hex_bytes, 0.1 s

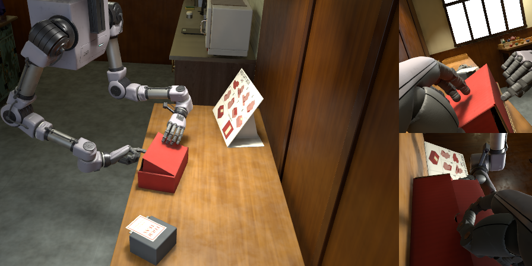R -201 912 1349, 86 50 -7, 36 -51 78, 0, tips 33 78 94, 26 110 121, 5 40 64, -11 37 58, -27 36 54. L -109 863 1473, -38 78 -49, -11 49 87, 74, tips 15 -1 124, 24 -90 125, 5 -90 126, -15 -90 122, -37 -90 109. Base. Camera 1763, 2 49 87, 100 -5 0

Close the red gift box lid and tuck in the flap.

800800800800800800FFF8008008008008008008008008008008008008008008007FE8158087F38158172E5800800800800800800800800800800800800800800800800800800
